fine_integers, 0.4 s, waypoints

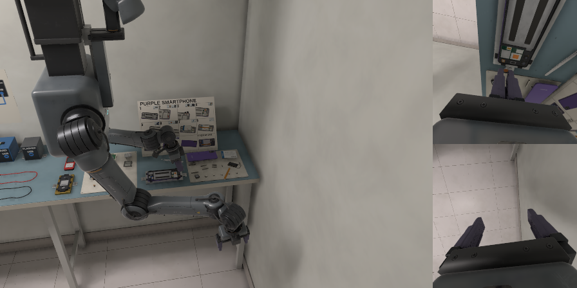R 515 -317 56, 11 24 -97, 99 5 12, 94. L 374 176 59, 26 0 -97, 2 100 0, 8. Base. Camera 239 -1137 1106, 19 80 -56, 98 -21 3
51492,-31701,5577,-20714,-22185,-3819,9400,37396,17617,5901,230,28806,-27,845,0,0,0

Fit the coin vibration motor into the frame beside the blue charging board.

51481,-31707,5573,-20723,-22191,-3816,9400,27275,19262,5789,215,29700,10,811,1,3,0
